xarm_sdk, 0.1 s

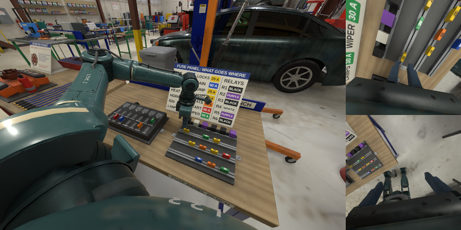R 393 -200 440, 0 0 -100, 0 -100 0, 110. L 433 295 89, 0 0 -100, -88 -48 0, 22. Base. Head 43 40. Camera 92 58 486, 56 52 -64, 68 -73 0
right.set_servo_cartesian([393.1, -200.5, 439.8, -180.0, 0.0, -0.1])
right.set_gripper_position(850)
left.set_servo_cartesian([433.1, 295.1, 89.4, -180.0, 0.3, -61.3])
left.set_gripper_position(169)
base.move(0.0, 0.0, 0.0)
head.move(43.0, 40.0)

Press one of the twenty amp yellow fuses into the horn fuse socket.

right.set_servo_cartesian([393.0, -200.3, 440.1, -180.0, 0.0, -0.1])
left.set_servo_cartesian([438.5, 289.3, 76.4, -180.0, 0.3, -69.3])
base.move(-0.2, -0.1, 0.0)
head.move(42.9, 39.9)
